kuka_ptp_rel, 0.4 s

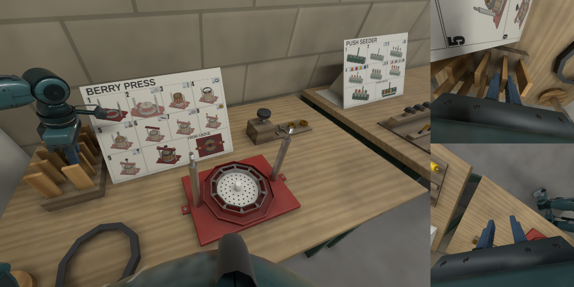R joints 125 67 -110 74 -80 106 -65, 456 -493 284, 0 0 -100, -95 31 0, 33. L joints 116 69 -124 102 90 -88 -35, 419 422 119, -8 18 -98, -91 -41 0, 14. Torso joints 358. Base. Head 5 43. Camera 112 7 491, 73 6 -68, 8 -100 0

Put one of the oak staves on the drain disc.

L: PTP_REL {A1 0.34, A2 0.04, A3 0.22, A4 0.02, A5 0.15, A6 -0.53, A7 -0.06}
L: GRIP(0.0)
